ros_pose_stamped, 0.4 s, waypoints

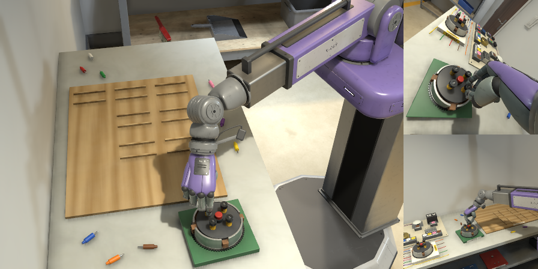R 659 244 946, 0 0 -100, 52 86 0, 0, tips 14 41 120, 22 65 123, 5 45 116, -8 29 71, -16 31 62. Base. Camera 997 916 1847, -32 -67 -67, -90 43 0
pose: {position: {x: 0.6586, y: 0.2444, z: 0.9461}, orientation: {x: 0.269, y: 0.963, z: 0.001, w: 0.001}}
gripper: {position: 0.0000}
thumb: {thumb_x: 0.0139, thumb_y: 0.0407, thumb_z: 0.1200}
index: {index_x: 0.0221, index_y: 0.0645, index_z: 0.1227}
middle: {middle_x: 0.0054, middle_y: 0.0448, middle_z: 0.1164}
ring: {ring_x: -0.0083, ring_y: 0.0293, ring_z: 0.0713}
little: {little_x: -0.0165, little_y: 0.0309, little_z: 0.0620}
base: {forward: 0.0000, left: 0.0000, turn_left: 0.000}

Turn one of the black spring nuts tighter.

pose: {position: {x: 0.6579, y: 0.2460, z: 0.9453}, orientation: {x: 0.316, y: 0.949, z: 0.001, w: 0.001}}
thumb: {thumb_x: 0.0224, thumb_y: 0.0783, thumb_z: 0.0955}
index: {index_x: 0.0191, index_y: 0.0362, index_z: 0.1127}
middle: {middle_x: 0.0041, middle_y: 0.0337, middle_z: 0.1100}
ring: {ring_x: -0.0082, ring_y: 0.0282, ring_z: 0.0650}
little: {little_x: -0.0165, little_y: 0.0303, little_z: 0.0582}
base: {forward: 0.0000, left: 0.0001, turn_left: 0.001}
